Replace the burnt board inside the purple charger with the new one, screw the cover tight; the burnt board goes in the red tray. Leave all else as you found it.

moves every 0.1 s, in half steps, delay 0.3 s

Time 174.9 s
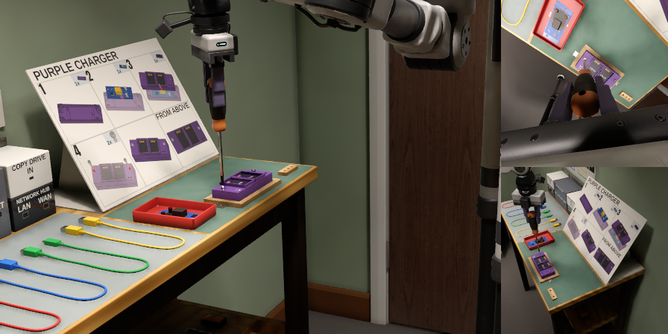C517 R479581624500600500445500584031e529525549

R502512500500454500500
R500518500500490500500
R498516502500546500500
R496508501500592500500
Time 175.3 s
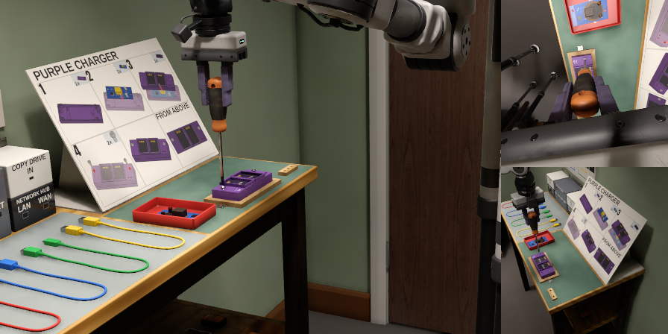C517 R479582624500600501405499531031e530526548

R496506503500618500500e487532498
R496506503500622500500
R499506504500624500500
R499506504500624500500
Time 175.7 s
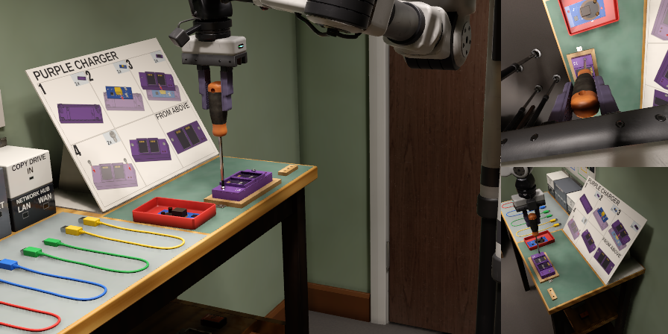C517 R479583624500600501424499565031e528531548

R499506504500624500500
R501506504500622500500
R501506504500624500500e492512503
R503504504498624500500e496498503
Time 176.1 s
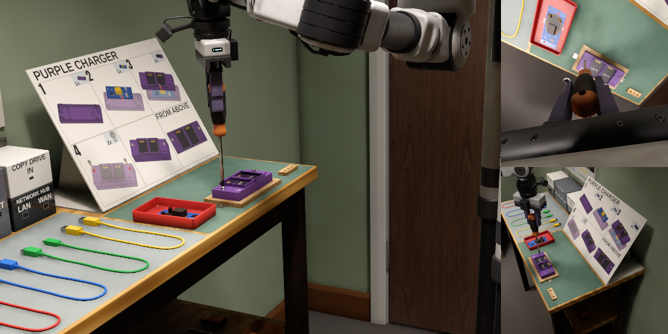C517 R478583625500600501501499600031e525538548

R505502503498624500500
R505502503498624500500e500494500
R504500501500622500500
R504500499500622500500e504490499
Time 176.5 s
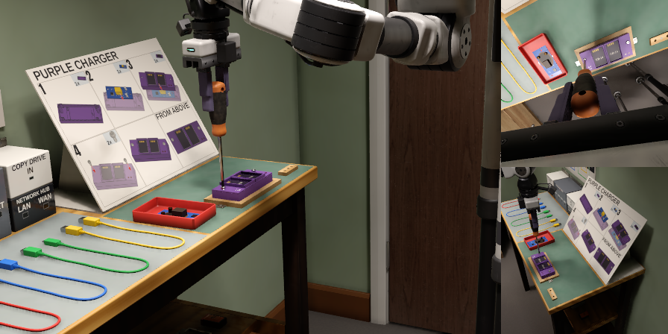C517 R479583626500600501577500564031e523540548

R504500499500622500500e502494500
R506500499498622502500
R506502497498622502500e504500497
R503504495500622500500e506496497
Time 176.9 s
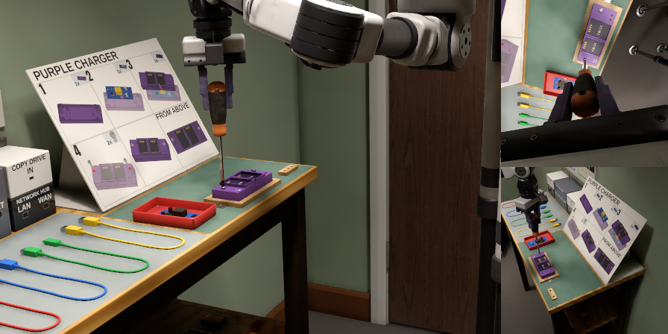C517 R480583626501600500598499481031e524539548

R501506496500622500500
R501506496498622502500e504500497
R501506496500622502500e506500497
R501508496500612502500
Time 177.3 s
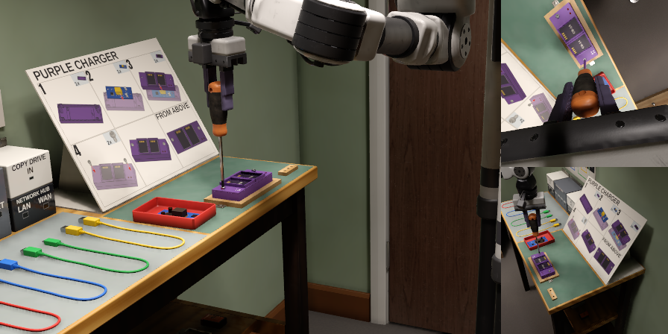C517 R481583625500600500549500413031e524540548

R500508498500572500500
R498506500500530500500
hold
hold
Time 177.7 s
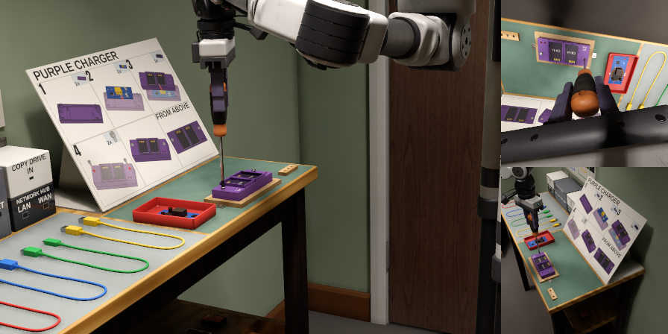C517 R481584625499600500470500404031e524542547

R500494500500492500500e506482499
R500484502500478500500e511456502
R500484502500440500500e517438503
R501492504500404500500e517440505
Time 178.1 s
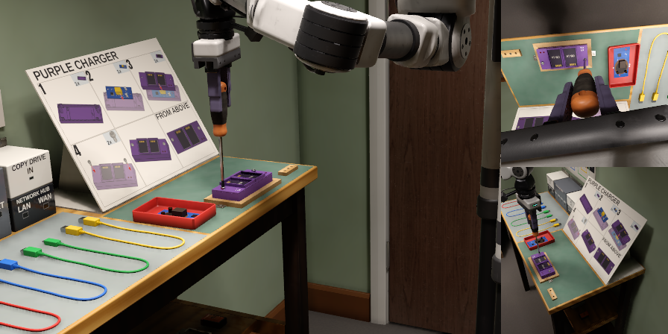C517 R481583625500600500465500406031e525541547

R499498504500382500500e509464505
R497500507500378500500
R497498505502376500500
R496498503502376500500e508468509
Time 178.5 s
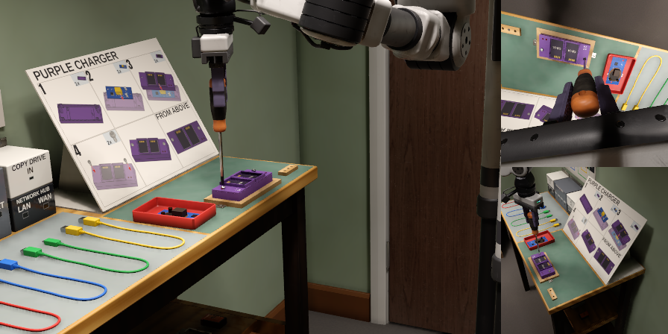C517 R481581625500600500514500401031e527530548

R496500503502376498500e499496504
R494500503500376498500e494504503
R494500501500376500500e494508501
R494498499500376500500e500498500
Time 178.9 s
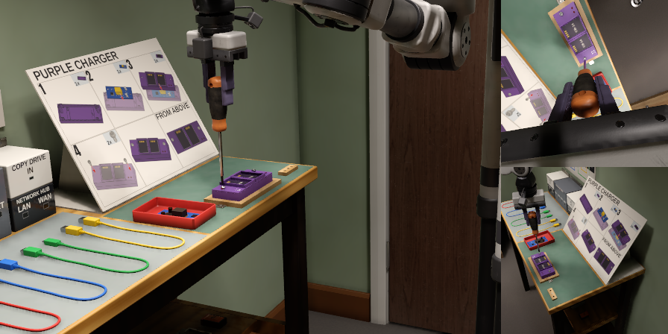C517 R480581626500600500585500448031e528525550

R495500497500376500500e502492502
R495500495500376498500e502496500
R497500496500376500500e502498500
R497500496500376500500e502504498
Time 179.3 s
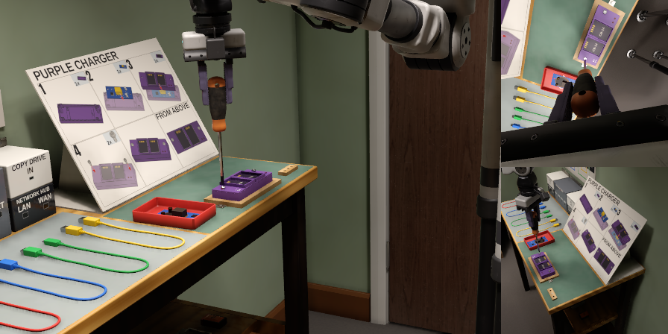C517 R479581626500600500594500533031e528525550

R499500494500376500500e504502497
R499498494500376498500e503502495
R501498494500376498500e506498497
R501500496500374500500e504502497
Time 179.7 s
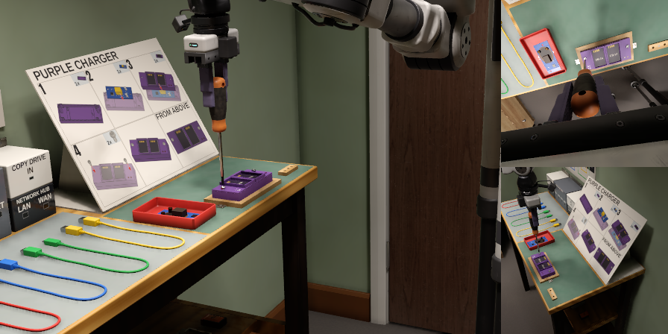C517 R478581625500600500534500594031e528525549

R503500495500374500500e506500497
R504500497500378500500e503504495
R506502497500394498500
R504504499500416498500e504494499
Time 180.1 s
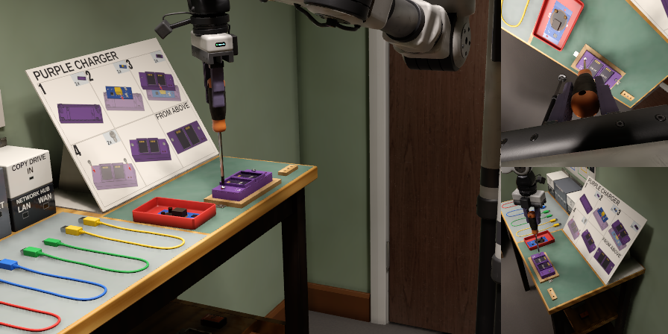C517 R479581624500600500447499585031e529525549

R502510500500450500500
R500518500500486500500
R498516500500540500500e491528494
R496508501500590500500e483544495
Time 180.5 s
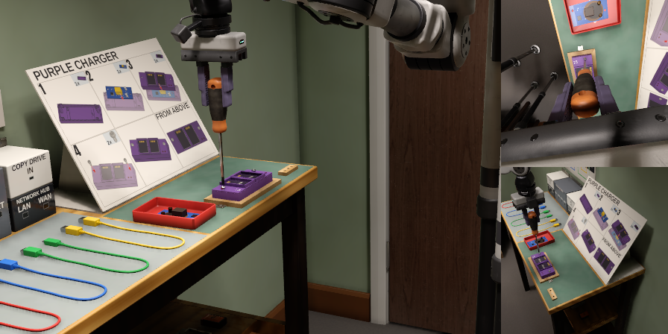C517 R479582624500600500405500532031e530525548

R496508503500616500500
R496508503500622500500
R499508504500624500500
R499508504500624500500
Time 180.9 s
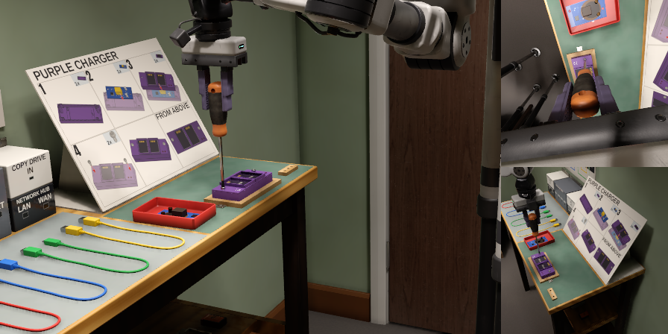C517 R479584624500600500423499564031e527531548

R499508504500624500500
R501508504500624500500
R501506506498624500500e492508503
R503504506498624500500
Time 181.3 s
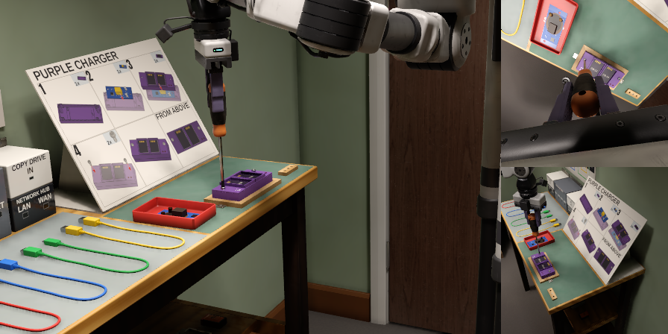C517 R478584625500600501499499600031e524538548

R503504504498624500500e498492502
R504502501500624500500e502494500
R504502501500622500500
R506500501498622500500e500498500
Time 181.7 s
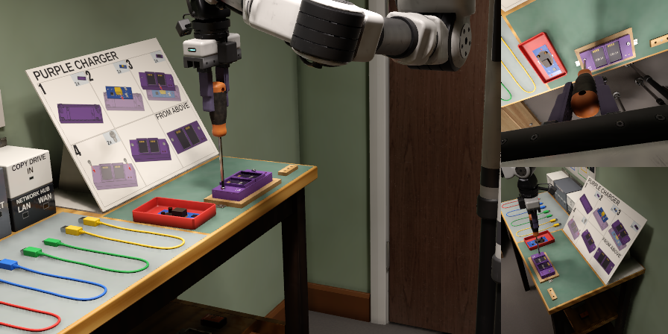C517 R479584626500600500576500565031e523540549

R506500499498624500500e502494500
R506500499500624500500e504498497
R504502497500622500500e506494497
R504504497498620500500
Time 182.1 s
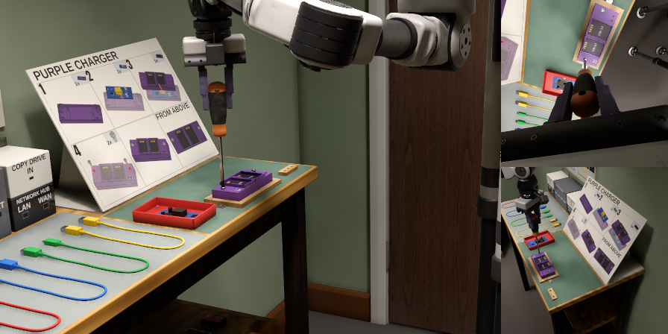C517 R480584626500600500599500484031e523539548

R503506495500620500500e501512496
R503508495500622500500e507502493
R501508494500622500500e505504495
R501508496500616502500e503512495
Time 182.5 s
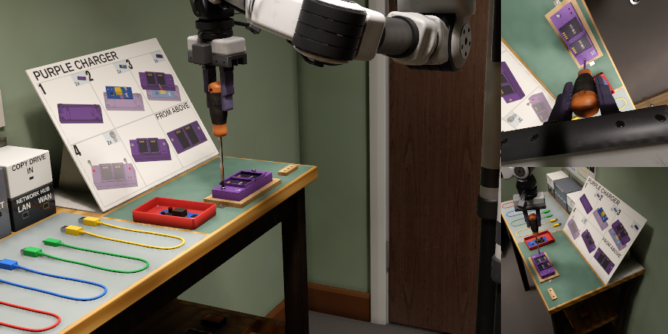C517 R481584626500600500551500414031e524540548

R500508498500578500500e502504498
R500508500500534500500
R500508500
hold
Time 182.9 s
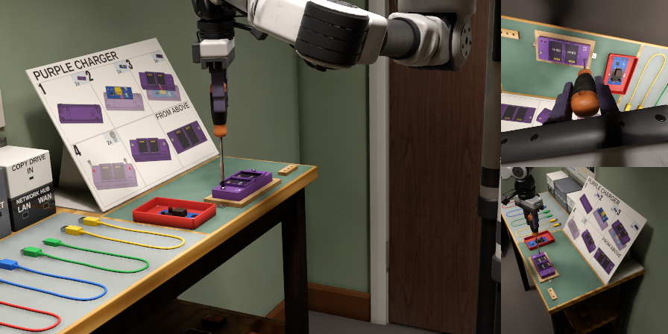C517 R481584625500600500471500404031e525540547

R500506500
R500496500500492500500
R500484502500478500500
R501482504500442498500
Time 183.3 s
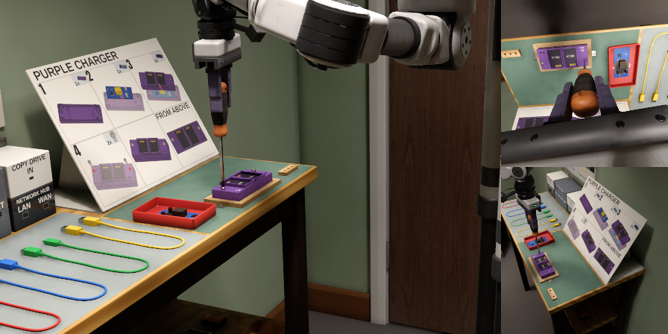C517 R481584624499600500464500407031e525540547

R499490504500404498500
R499498504500382500500
R497500505500376500500
R497498505500376500500
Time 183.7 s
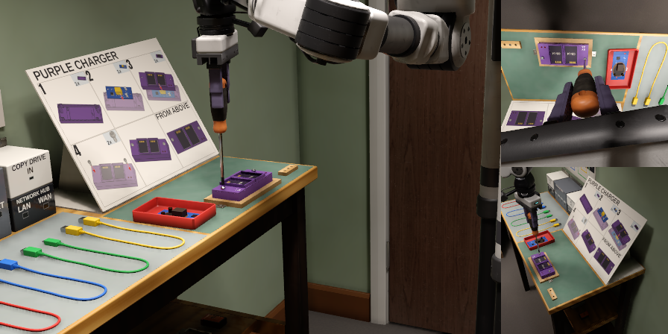C517 R481581625500600500492500400031e526535548

R495498505500376500500
R494500503500376500500e505478505
R496500501502376500500e505486503
R494500499502376500500e498504500
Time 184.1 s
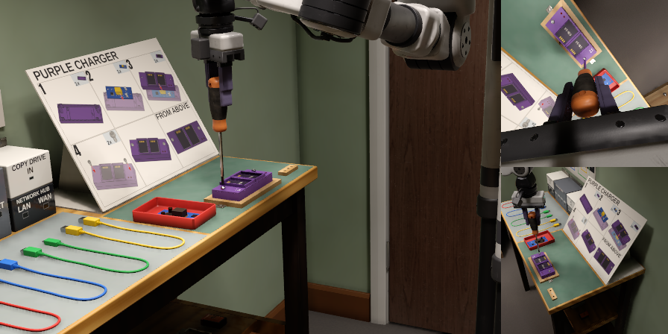C517 R480581626500600499572500430031e527526549

R494498499500376500500e500496502
R496500499500376500500e496508501
R497500496500376500500e504496499
R497500496500376500500e498508498
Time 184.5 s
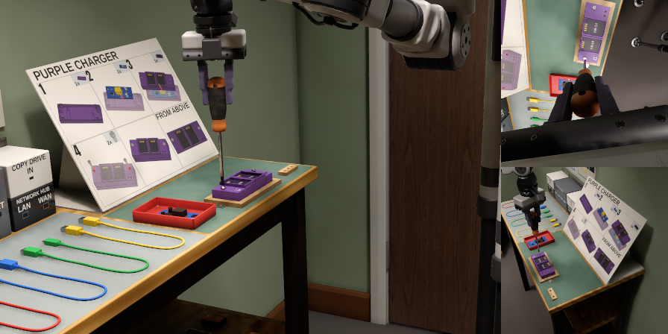C517 R479581626500600500599500512031e528525550

R497500494500376498500
R497500494502376498500e504500497
R499498494500374500500e508496497
R501500496500374500500e503506495
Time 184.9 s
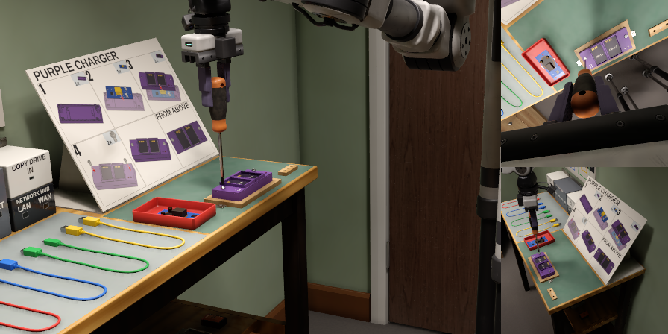C517 R479581626500600500554500584031e528525550

R503500495500376500500e506498497
R503500495500376498500e503502495
R503500495500378498500e506498497
R504502497500394500500e508492499
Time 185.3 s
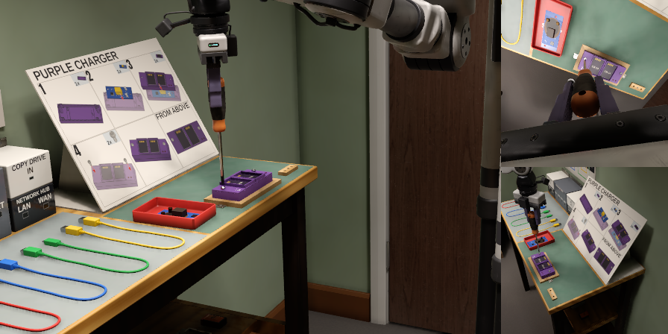C517 R479581624500600501467499595031e529525549

R504504499500416500500e501508496
R504510499500450500500e495522495
R500518500500486498500
R498516500500538498500
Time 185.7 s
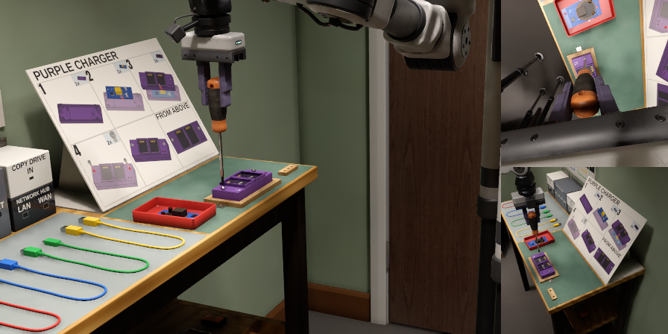C517 R479582624499600500409499542031e530525548

R496506501500582500500
R496506503500606500500e491524495
R496506503500612500500
R499506504500614500500
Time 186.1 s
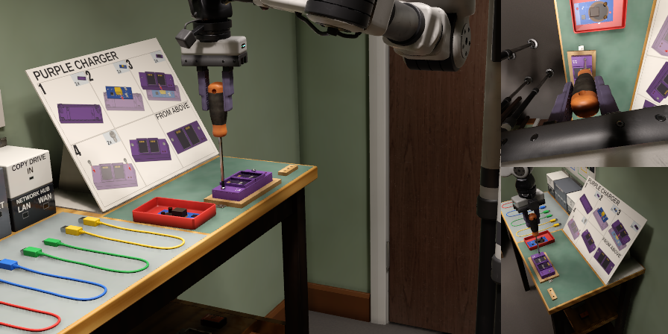C517 R479584624500600500411500546031e528530548

R499506504500614500500
R499506504500614500500
R499506504500614500500
R501506504500616500500
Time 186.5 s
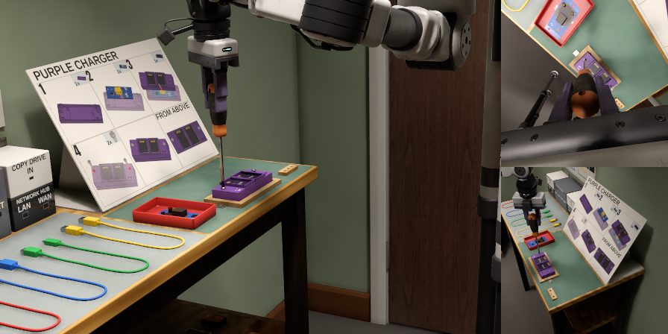C517 R479584624500600500469500595031e525535548

R501506504500616500500e496502503
R503506504500614500500
R505508503500614500500
R505506503500614500500e500498500
